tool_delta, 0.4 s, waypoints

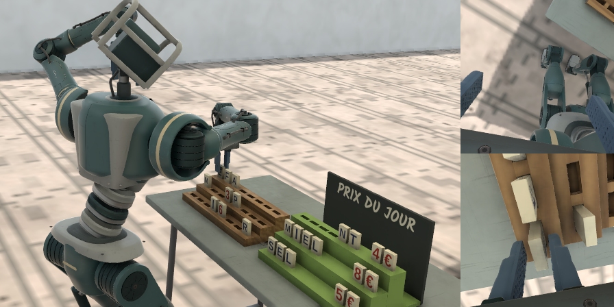R 2 733 2114, 0 100 0, -86 1 -51, 25. L -327 412 2051, 0 100 1, 75 0 -66, 110. Base. Camera 846, 1 31 95, 100 -4 0

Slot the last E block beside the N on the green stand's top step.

R500502500499499500475 L500500500500499500500 B500500500
